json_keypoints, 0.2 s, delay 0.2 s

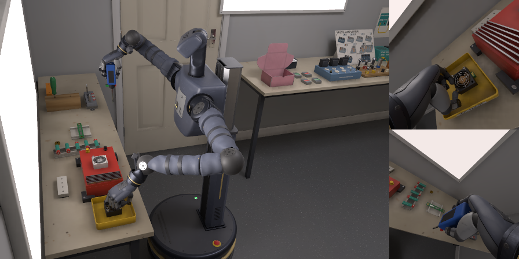R 421 -225 323, 4 -3 -100, 99 -10 5, 35, tips 16 17 124, 22 67 126, 3 67 126, -12 54 120, -28 60 109. L 467 412 40, 0 0 -100, -100 -7 0, 9, tips 17 -29 107, 18 -64 108, 6 -43 74, -10 -41 66, -21 -39 60. Camera 574 1500 1041, -29 -81 -51, -95 30 7
{"right": {"points": [415.5, -221.3, 442.4, 393.0, -221.9, 321.3, 448.2, -227.5, 323.8], "thumb": [15.9, 16.6, 124.0], "index": [21.6, 66.9, 126.2], "middle": [3.0, 67.2, 125.6], "ring": [-11.9, 54.2, 119.9], "little": [-27.6, 60.3, 109.1]}, "left": {"points": [467.7, 411.9, 159.5, 452.7, 410.9, 39.6, 482.0, 413.0, 39.5], "thumb": [17.2, -29.4, 106.7], "index": [17.5, -64.1, 108.2], "middle": [6.4, -43.3, 74.2], "ring": [-9.7, -40.6, 66.0], "little": [-21.0, -39.2, 59.5]}}

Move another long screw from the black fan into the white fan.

{"right": {"points": [415.5, -221.3, 443.3, 400.7, -222.7, 322.6, 440.4, -226.7, 324.4], "thumb": [16.6, 57.6, 110.0], "index": [20.0, 41.9, 117.1], "middle": [5.0, 50.2, 117.6], "ring": [-11.5, 52.6, 119.3]}, "left": {"points": [467.8, 410.8, 151.8, 452.7, 410.0, 31.9, 482.1, 411.9, 31.8], "index": [17.2, -64.0, 108.2], "middle": [6.3, -43.4, 74.4], "ring": [-9.7, -40.7, 66.2], "little": [-21.6, -39.2, 59.6]}}
